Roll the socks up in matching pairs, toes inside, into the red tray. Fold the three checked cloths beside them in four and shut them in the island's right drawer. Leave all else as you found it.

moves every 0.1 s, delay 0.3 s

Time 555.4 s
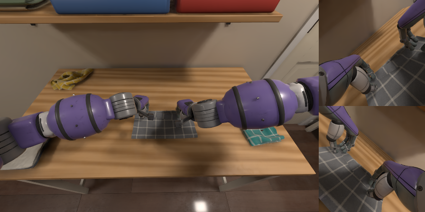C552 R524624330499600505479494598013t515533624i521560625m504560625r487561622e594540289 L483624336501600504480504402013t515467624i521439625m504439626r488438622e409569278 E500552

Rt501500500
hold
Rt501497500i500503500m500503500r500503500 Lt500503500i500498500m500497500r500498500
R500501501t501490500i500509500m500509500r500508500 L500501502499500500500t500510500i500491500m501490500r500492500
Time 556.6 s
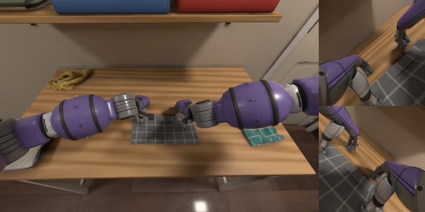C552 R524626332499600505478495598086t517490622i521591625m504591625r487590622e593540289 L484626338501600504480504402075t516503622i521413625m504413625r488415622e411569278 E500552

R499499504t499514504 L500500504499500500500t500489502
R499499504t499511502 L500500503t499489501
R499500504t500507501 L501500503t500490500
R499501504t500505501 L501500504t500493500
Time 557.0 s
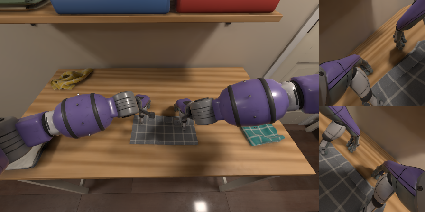C552 R524626334499600503478497598084t515495623i521593625m504593625r487594622e592540290 L484626340501600503480503402070t515500623i521415625m504415625r488415622e411569279 E500552

R499501503t500504501 L501500504t500495500
R500501503 L501500504
R500501504500500500500 L501500504500500500500
R499501504 L501500504
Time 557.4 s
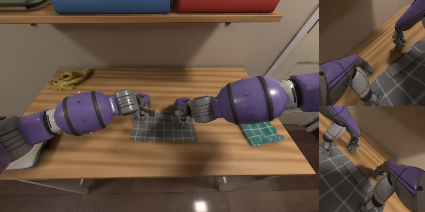C552 R523626335499600503478497598079t515499624i521593625m504593625r487594622e592539291 L484626341500600502480502402061t515490624i521415625m504415625r488415622e412569280 E500552

R499501503t500503500 L501501503t500499501
R500501503500500500500 Lt500501501
R500501504
R499501504t501502500e496497503 Lt500501500
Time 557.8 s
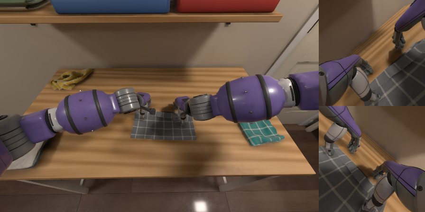C552 R523626336499600503478497598077t515501625i521593625m504593625r487594622e591539291 L485626342500600502480502402060t515489624i521415625m504415625r488415622e413569281 E500552

R499501504 Lt500502500
R499501503500500500500t501501500
R500501502
R500500502 Lt501502500
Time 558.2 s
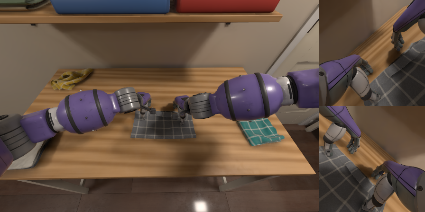C552 R523626338499600502478497598077t515502624i521593625m504593625r487594622e590538292 L485626342500600502480502402060t515490624i521415625m504415625r488415622e413569281 E500552

Lt501503500
hold
Rt500501500
hold
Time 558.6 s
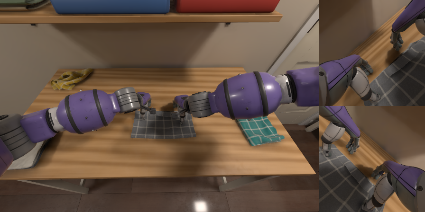C552 R523626339499600502478498598077t515501624i521593625m504593625r487594622e589538292 L485626342500600502480502402062t515492624i521415625m504415625r488415622e413569281 E500552

R500498500t500504500i500497500m500497500r500498500 L500498500t500498500i500503500m500503500r500503500
R500486500t500509500i500491500m500492500r500493500 L500486500t500491500i500509500m500509500r500508500
R500474500500499500500t500513500i500488500m500488500r500489500 L498474500500500500500t500488500i500512500m500512500r500512500e494486504
R501478497500493500500t500512500i500488500m500488500r500489500 L488475499500502500500t500488500i500511500m500511500r500511500e486483500
R503488494500486500500t500511500i500488500m500488500r500488500 L477483497499503500500t500496500i500505500m500506500r500505500
R504496492499482500500t500509500i500489500m500489500r500488500 L470490497499503500500t500498500i500503500m500503500r500503500
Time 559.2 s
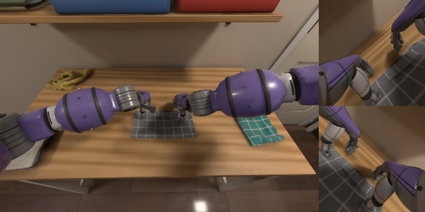C552 R523620338499600502478498597060t515510624i521584625m504585625r487587622e591535292 L484621342500600502480502402046t515484624i521423625m504423626r488422622e412567281 E500552

R505495492499482500500t500502500i500498500m500499500r500492500 L470490497500504500500t500501500i500499500
R505495492500482500500t500511498i500494499m500497499r500495500e513495490 L469490497499504500500t500495499i500503499m500502499
R505495492500482500500t500502500i500498500m500497500e514498489 L470490497499504500500t500498500i500501500m500501500
R504496492499482500500t500504499i500496499m500497499e511496491 L471490497499504500500t500496500i500502500m500501500
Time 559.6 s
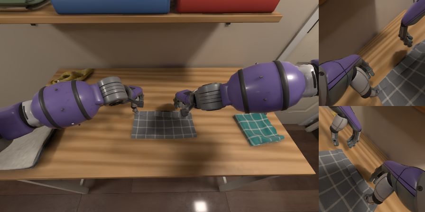C552 R524617336499600502457498590036t515521624i521572625m504573626r487573622e595530289 L474615341500600502475502403035t515479624i521429625m504430626r488429622e402561277 E500552

R504496493499482500500t501512497i500491498m500494499e507492494 L471490497499504500500t501490498i500505499m500503499
R504496493500481500500t500498500i500501500m500499500e503489497 L469489497499504500500t500500501i500500501m500499500
R504497492500482500500t499495502e502485498 L470491496499503500500t500503501i500498501
R504499492500482500500t499492502m500502501e496482502 L469493496500503500500t499505501
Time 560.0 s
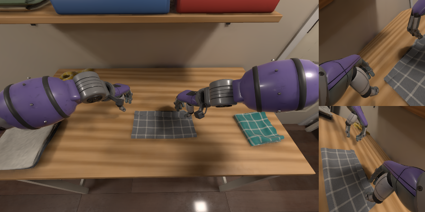C552 R526615332499600501435498576024t516529623i521566624m504569624r487571622e600528285 L461611340500600501469501405026t515473624i521432625m504432625r488429622e393555270 E500552

R503502492499481500500e490478506 L468494496500503500500
R502503494499483500500e484478510 L471497497
R501503497501486500500e491491506 L475498497500501500500
R501503497501488500500 L478498497500502500500
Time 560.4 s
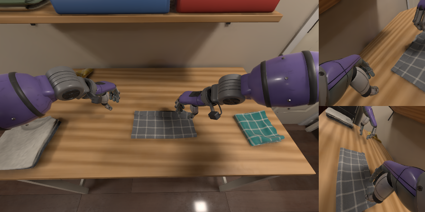C552 R527615329498600501417498555031t515524624i521570625m504570625r487571622e599521286 L448607338500600500465500406031t515476625i521430626m504430625r488429622e386549263 E500552

R503503494500485500500 L475496496
R505504492499482500500 L470497495500502500500
R503504493500481500500 L467497495500502500500
R502504493500480500500 L465497495500503500500
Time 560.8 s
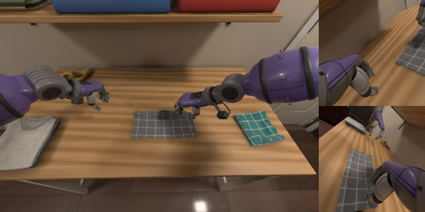C552 R528615327498600501407498537031t515524624i521570625m504570625r487571622e600524285 L438606336500600500463500407031t515476625i521430626m504430625r488429622e382545256 E500552

R503504493500480500500 L467497495
R503504493500482501500 L469497496499502500500
R501503496500488501500 L479498497
L491499499500501500500
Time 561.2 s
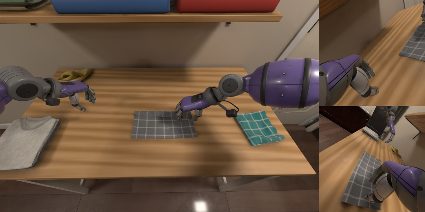C552 R530617324498600500401498510031t515524624i521570625m504570625r487571622e603534282 L424604334500600501459501409031t515476625i521430626m504430625r488429622e378540248 E500552

R500500500
hold
hold
hold
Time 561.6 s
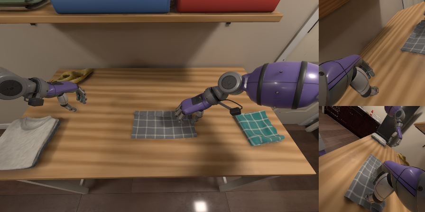C552 R530618323497600500400497500031t515524624i521570625m504570625r487571622e603536282 L418604334500600500458500409031t515476625i521430626m504430625r488429622e377539246 E500552

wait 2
R501501501
hold
R500500500
hold
R500503501
R500509503
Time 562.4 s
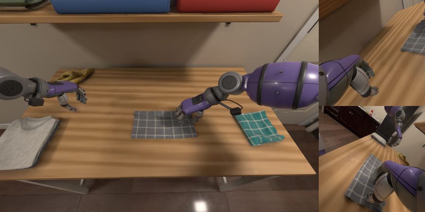C552 R530618323497600500400497500031t515524624i521570625m504570625r487571622e603537282 L418604334500600500458500409031t515476625i521430626m504430625r488429622e377539246 E500552

R499513504
R499515505
R499514505
R500513502
R500509500
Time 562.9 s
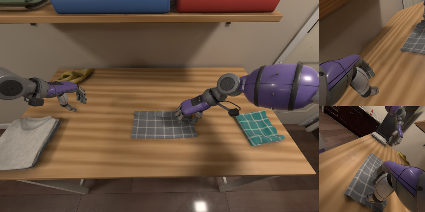C552 R530621324497600500400497500031t515524624i521570625m504570625r487571622e601540283 L418604334500600500458500409031t515476625i521430626m504430625r488429622e377539246 E500552

hold
hold
hold
Rt500504500i500497500m500495500r500494500
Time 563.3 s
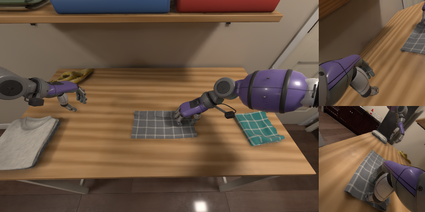C552 R530625325497600500400497500031t515524624i521570625m504570625r487571622e600542284 L418604334500600500458500409031t515476625i521430626m504430625r488429622e377539246 E500552

hold
Rt500504500i500496500m500495500r500494500
Rt500504500i500497500m500495500r500494500
Rt500504500i500497500m500495500r500494500
Rt500504500i500496500m500494500r500494499
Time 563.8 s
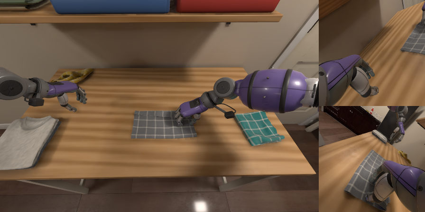C552 R530625325498600500400498500026t515526624i521567625m504565625r487565622e600542284 L418604334500600500458500409031t515476625i521430626m504430625r488429622e377539246 E500552

R500503499500500500500t500505500m500494500r500494499
Rt500505500i500496501m500494500r500494500
Rt500505500i500496501m500494500r500495500
Rt500506500i500495500m500494500r500495500
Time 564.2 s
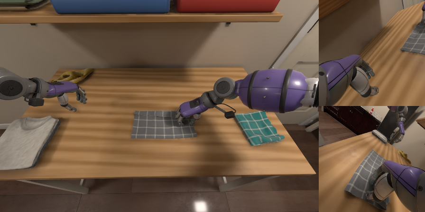C552 R530625325498600500400498500018t515528624i521563625m504559626r487558622e600542284 L418604334500600500458500409031t515476625i521430626m504430625r488429622e377539246 E500552

Rt500506500i500493500m500494500r500495500
Rt500507500i500493500m500494500r500495500
Rt500507499i500493499m500496499
Rt500508499i500492498
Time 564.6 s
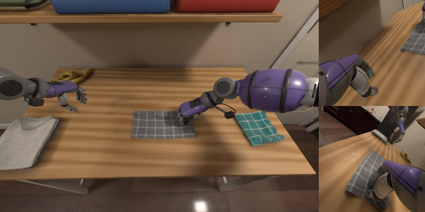C552 R530625325498600500400498500007t515533625i521557626m504551626r487551622e600542284 L418604334500600500458500409031t515476625i521430626m504430625r488429622e377539246 E500552

Rt501507500
Rt501506500
Rt501508499
Rt501508497m500498499
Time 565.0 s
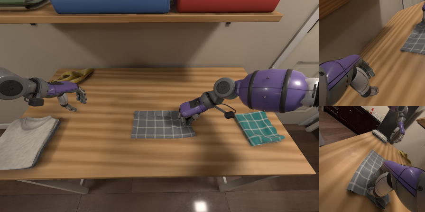C552 R530625325498600500400498500000t514538625i521549625m504547625r487547622e600542284 L418604334500600500458500409031t515476625i521430626m504430625r488429622e377539246 E500552

Rt502519493i499490496m501495498
Rt504528487i498484493m501492496
Rt504530485i497482491m501491495
R500503500i497483492
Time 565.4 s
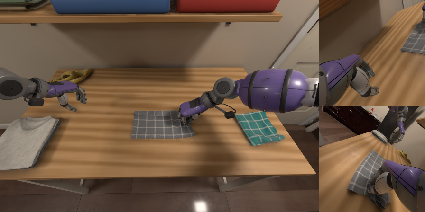C552 R530625325498600500400498500000t514541625i522549625m504547625r487547622e600542284 L418604334500600500458500409031t515476625i521430626m504430625r488429622e377539246 E500552

hold
Rt505527487
hold
hold
hold
